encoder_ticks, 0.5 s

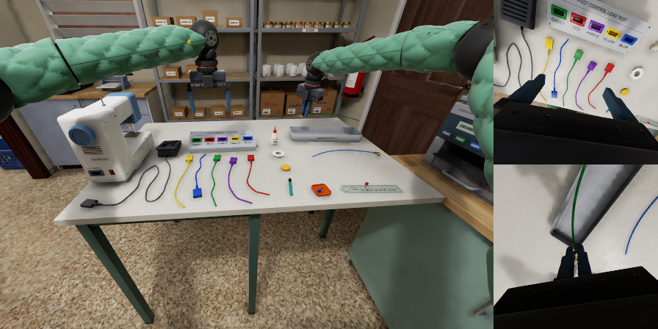R joints -58 145 43 64 126 -72 70, 994 -427 957, 11 4 -99, -82 -57 -11, 8. L joints 108 22 -91 82 -75 98 -119, 847 -2 1044, 0 0 -100, 0 -100 0, 110. Torso joints 476. Camera 153 -17 1256, 83 -13 -55, -16 -99 0
1388,3696,2540,2781,3477,1227,2848,8,3272,2301,1018,2981,1193,3163,691,110,476

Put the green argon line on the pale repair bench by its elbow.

1398,3695,2541,2784,3478,1218,2850,0,3272,2301,1018,2981,1193,3163,691,110,476
